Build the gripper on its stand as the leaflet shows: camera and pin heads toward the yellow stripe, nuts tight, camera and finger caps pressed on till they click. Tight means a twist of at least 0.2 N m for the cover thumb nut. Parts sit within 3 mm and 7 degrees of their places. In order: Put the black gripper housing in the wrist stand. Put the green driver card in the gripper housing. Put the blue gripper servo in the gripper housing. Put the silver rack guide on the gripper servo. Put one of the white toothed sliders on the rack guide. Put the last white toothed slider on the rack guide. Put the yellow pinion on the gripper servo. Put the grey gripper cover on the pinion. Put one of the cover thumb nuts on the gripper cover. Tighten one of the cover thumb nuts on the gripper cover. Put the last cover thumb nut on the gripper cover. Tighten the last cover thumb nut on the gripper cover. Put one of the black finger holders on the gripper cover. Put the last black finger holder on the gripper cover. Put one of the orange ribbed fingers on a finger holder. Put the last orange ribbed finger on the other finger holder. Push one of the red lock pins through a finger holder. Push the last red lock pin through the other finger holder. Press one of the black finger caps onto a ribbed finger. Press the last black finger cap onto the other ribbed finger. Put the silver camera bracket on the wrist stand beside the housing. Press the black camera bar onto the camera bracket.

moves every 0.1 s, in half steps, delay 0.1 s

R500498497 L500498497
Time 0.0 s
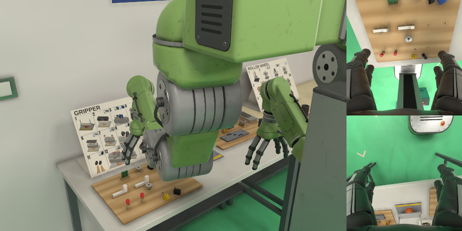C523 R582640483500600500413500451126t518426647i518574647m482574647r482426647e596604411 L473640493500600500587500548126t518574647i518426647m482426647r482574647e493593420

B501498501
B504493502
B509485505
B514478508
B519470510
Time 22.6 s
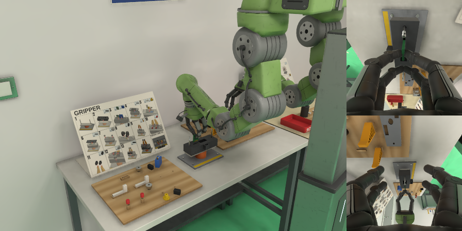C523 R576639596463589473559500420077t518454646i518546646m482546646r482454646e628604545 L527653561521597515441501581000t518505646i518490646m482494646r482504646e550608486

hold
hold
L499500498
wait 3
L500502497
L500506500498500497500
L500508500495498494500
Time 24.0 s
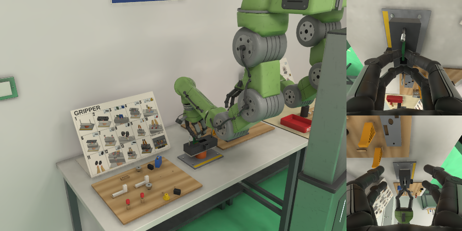C523 R576639596463589473559500420077t518454646i518546646m482546646r482454646e628604545 L527657561524596513440504580000t518505646i518490646m482494646r482504646e549609487

L502510499502500499500
L502512499
L500512497
L500510497
L500510497
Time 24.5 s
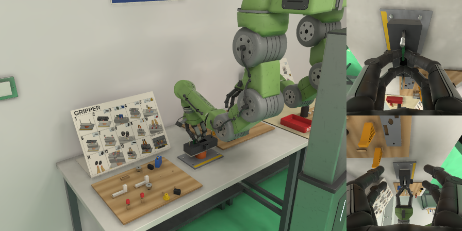C523 R576639597463589473559500420077t518454646i518546646m482546646r482454646e628604545 L527660561524596513441504580000t518505646i518490646m482494646r482504646e550610486

L500508497
hold
hold
Lt500493497i500510496m500509496r500490495
L500498497t500499500i500501500m500501500r500499500
Lt500501500i500499500m500499500r500501500
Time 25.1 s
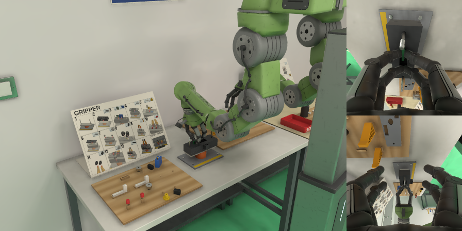C523 R576639596463589473559500420077t518454646i518546646m482546646r482454646e628604545 L527660561524596513441504580000t518505646i518489646m482493646r482504646e550610486

Lt500502500i500499500m500499500r500502500
Lt500502499i500499499m500498499r500502499
L500496497t500503500i500498500m500498500r500502500
L500478497t500510500i500491500m500492500r500510500
L498458497500498500500t500513500i500489500m500489500r500514500
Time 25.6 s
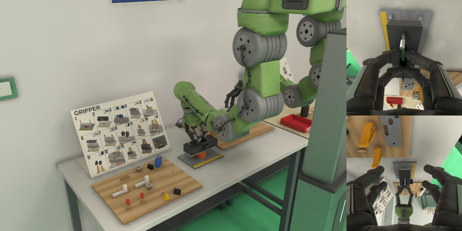C523 R576639596463589473559500420077t518454646i518546646m482546646r482454646e628604545 L527660561524596513440504580007t518509646i518486646m482490646r482508646e550610486

L487438492497490502500t500510500i500492500m500490500r500512500
L468432484492480506500i500498500
L442446474488474507500
L417474463486468508500
L398504455484462509500
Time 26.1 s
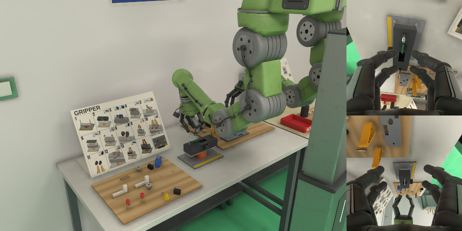C523 R576639596463589473560500420077t518454646i518546646m482546646r482454646e628604545 L518646557519598511429506570027t518521646i518478646m482479646r482521646e546605488

L387528450484456512500
L386546449485456514500
L391554450487456515500
L410560458488462514500
L432562466492468513500
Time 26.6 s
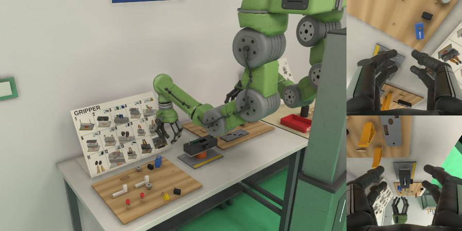C523 R576639596463589473559500420077t518454646i518546646m482546646r482454646e628604545 L490656545506600503408504539026t518521646i518479646m482479646r482521646e538607489

L460558480496478511500
L483546491498488507500
L495526496
L499508498500498503500
hold
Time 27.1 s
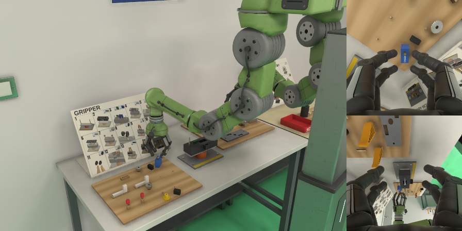C523 R576639596463589473559500420077t518454646i518546646m482546646r482454646e628604545 L482667542501600500403501526026t518521646i518479646m482479646r482521646e537609489

L502498499
R502498499 L502502499t500501500i500499500m500499500r500501500
L500516497
L500532497
L503536498501500502500
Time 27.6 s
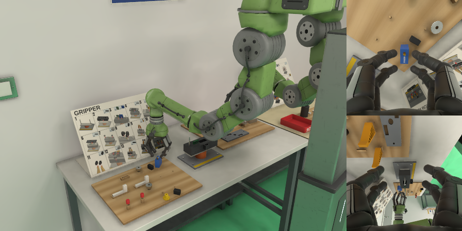C523 R576639596463589473560500420077t518454646i518546646m482546646r482454646e628604545 L482669542500600500403500526028t518522646i518478646m482478646r482522646e537610489

L502528499
L502516499
hold
hold
hold
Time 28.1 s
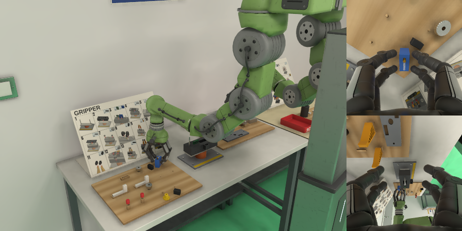C523 R576639596463589473559500420077t518454646i518546646m482546646r482454646e628604545 L482674542499600500403499526028t518522646i518478646m482478646r482522646e538611488

Lt500495500i500505500m500505500r500495500
L502498499499500498500t500490500i500511500m500510500r500489500
Lt500494500i500506500m500505500r500495500
Lt500496499i500507498m500506498r500493498
L502500499t500492496i500515494m500514494r500486494
Lt500486493i500522489m500522490r500478490
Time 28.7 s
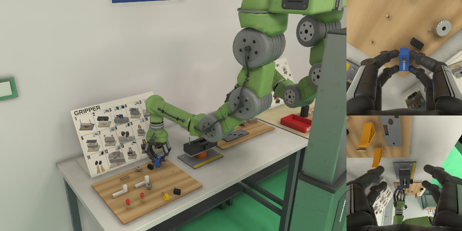C523 R576639596463589473559500420077t518454646i518546646m482546646r482454646e628604545 L482674542500600500403500526016t518516647i518484647m482484646r482516647e538610489

Lt500486493
Lm500520491
Li500520491
hold
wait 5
L506480501
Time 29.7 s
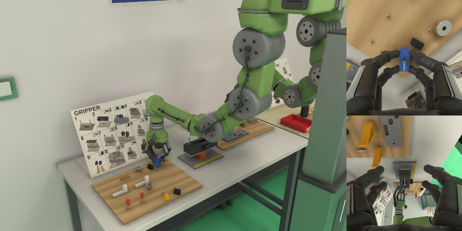C523 R576639596463589473559500420077t518454646i518546646m482546646r482454646e628604545 L482675542500600500403500526014t518515645i518485646m482485646r482515646e538610489

L513460508500504500500
L533444527500512500500
L555436549500522500500
L576430567500532500500
L589426578500540500500
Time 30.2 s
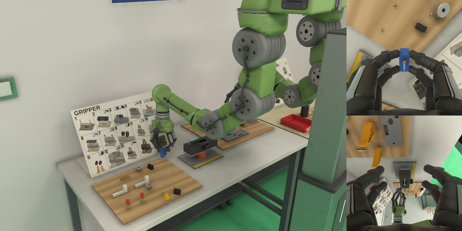C523 R576639596463589473560500420077t518454646i518546646m482546646r482454646e628604545 L492661551499600500408499539014t518515645i518485646m482485646r482515646e541608491

L599428578499544498500
L607432572499546498500
L613446550500544497500
L613464527500538497500
L607494502500532497500
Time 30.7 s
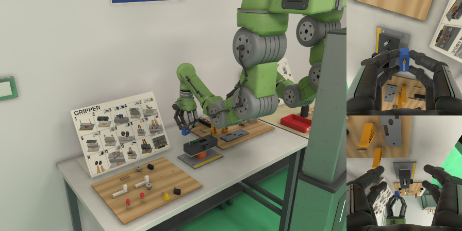C523 R576639597463589473560500420077t518454646i518546646m482546646r482454646e628604545 L519646566500600500429500570014t518515645i518485646m482485646r482515646e548603497

L590520487500528500500
L556540485499520498500
L526544491500512497500
L508528497
L500512497
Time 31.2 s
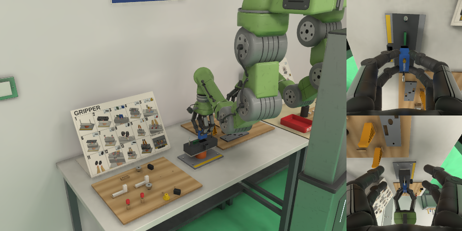C523 R576639597463589473559500420077t518454646i518546646m482546646r482454646e628604545 L532654564500600500441500580014t518515645i518485646m482485646r482515646e554607492

hold
L500498497
hold
hold
L500500497
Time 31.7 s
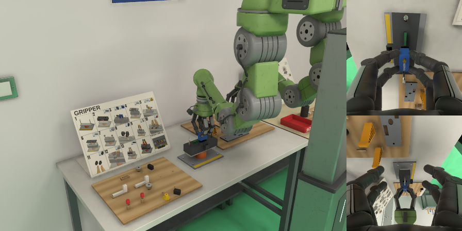C523 R576639596463589473559500420077t518454646i518546646m482546646r482454646e628604545 L532654564500600500441500580014t518515645i518485646m482485646r482515646e554607492

L499506498501502502500
L499510498503502500500
L500510497
L502510496
L503510498
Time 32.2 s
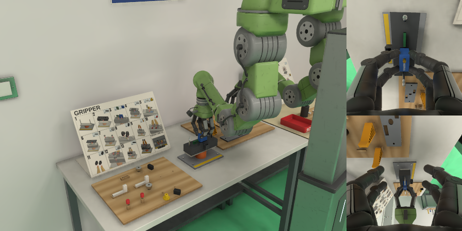C523 R576639597463589473559500420077t518454646i518546646m482546646r482454646e628604545 L532656564500600501441499581014t518515645i518485646m482485646r482515646e554608491

L502510499
L500512497
L500512497
L500510497
L500510497
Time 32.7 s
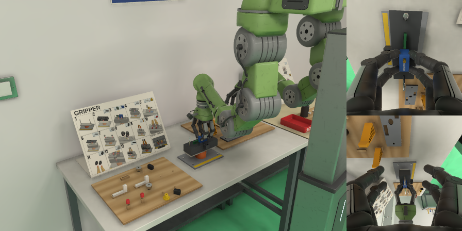C523 R576639597463589473559500420077t518454646i518546646m482546646r482454646e628604545 L532660564500600501441499581014t518515645i518485646m482485646r482515646e554609490

L500512497
L500510497
L500506497
hold
hold
